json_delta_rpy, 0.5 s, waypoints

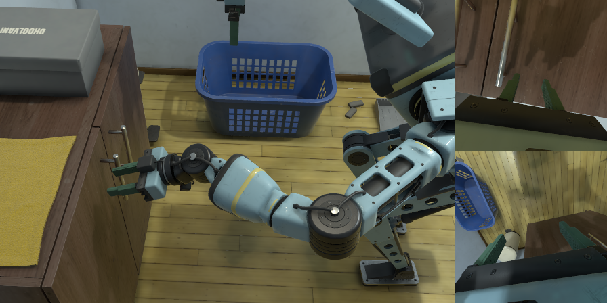R 568 -79 892, 0 0 -100, 0 100 0, 110. L 817 307 736, 93 0 -36, 0 100 0, 46. Camera 540 994 1628, 3 -66 -75, -100 -5 1

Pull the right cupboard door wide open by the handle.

{"right": {"position": {"x": 0.0, "y": -0.1, "z": 0.0}}, "left": {"position": {"x": -40.7, "y": -89.9, "z": -50.5}, "rotation": {"roll": 0.0, "pitch": -12.1, "yaw": -0.1}}}
